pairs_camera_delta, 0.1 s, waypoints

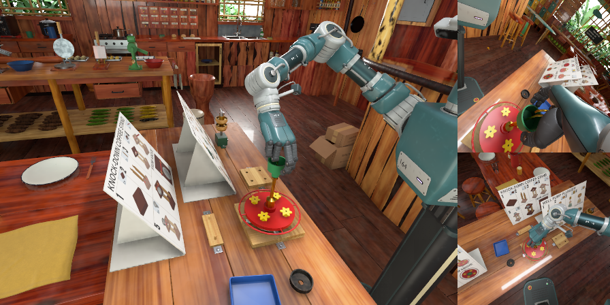R 134 27 653, -4 86 51, 39 49 -78, 61, tips 15 8 124, 24 85 126, 6 84 126, -10 41 64, -22 40 58. Base. Camera 593, 4 -85 -52

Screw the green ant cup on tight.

position x=+0 y=+0 z=+0 rotation rx=+1.0 ry=-11.4 rz=-6.9 grip=-1 thumb thumb_x=+0 thumb_y=+1 thumb_z=+0 index index_x=+0 index_y=+0 index_z=+0 middle middle_x=+0 middle_y=+0 middle_z=+0 ring ring_x=+0 ring_y=+0 ring_z=+2 little little_x=+0 little_y=+0 little_z=+1 | base forward=+0 left=+0 turn_left=+0.0
